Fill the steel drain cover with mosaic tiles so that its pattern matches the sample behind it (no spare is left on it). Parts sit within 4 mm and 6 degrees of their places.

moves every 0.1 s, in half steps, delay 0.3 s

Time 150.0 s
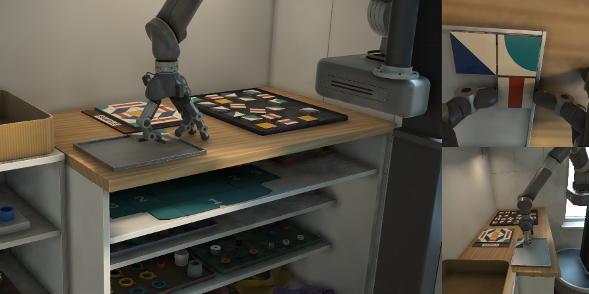C518 R473620651504600502578496562045t500465658i530598676m500533660r470597676e524479609

R500498500m500503502
R500496500m500504502
R502490500
R502484502i500506497m500500499r500506497
R503478510500496500500i500515491m500498498r500516491
R506474521500488500500i500519487r500516490
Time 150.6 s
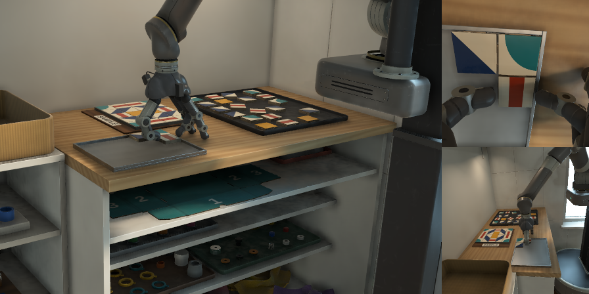C518 R473619651504600502578496562051t500463659i530598676m500537663r470597676e524478609

R511472540500478500500i500517488m500498499r500513491
R519472561500466500500i500513490m500499499
R524476583498454500500r500508494
R528478600498444500500i500504496
R532482606498440502500r500505496
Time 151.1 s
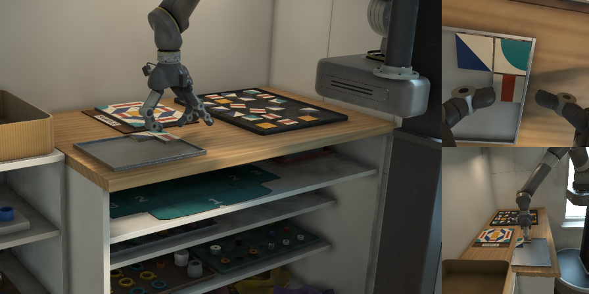C518 R475613658503600503570496572049t500463658i530618662m500535661r470612668e528472615

R534484607500440502500r500505496
R531488608500440500500i500501499r500506495
R532492606498440500500r500506495
R532496606498440500500
R531498608500440500500
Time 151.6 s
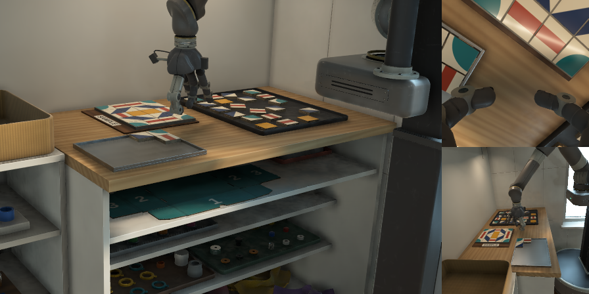C518 R482608682501600503527497596049t500463658i530624657m500535660r470619662e533468634

R532498606500440500500i500501500e523516577
R532498606498440500500e527520576
R532498606498440500500e529524578
R534500607500440500500e531528576
R532500606500440500500e533532574
